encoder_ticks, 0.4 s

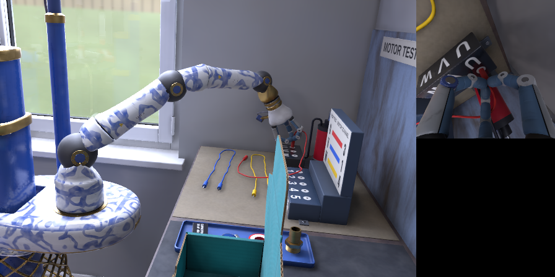R joints -31 50 2 45 -15 54 11, 715 344 78, 54 11 -83, 74 41 54, 2, tips 0 -5 131, 10 6 132, -8 4 133. Torso joints 335. Base. Camera 530 -1001 496, -9 95 -31, 99 11 6
1701,2622,2070,2557,1876,2657,2171,2,0,-5,131,10,6,132,-8,4,133,335,0,0,2048

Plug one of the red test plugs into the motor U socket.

1701,2627,2071,2543,1877,2669,2167,0,0,-4,130,5,3,128,-1,1,128,335,0,0,2048
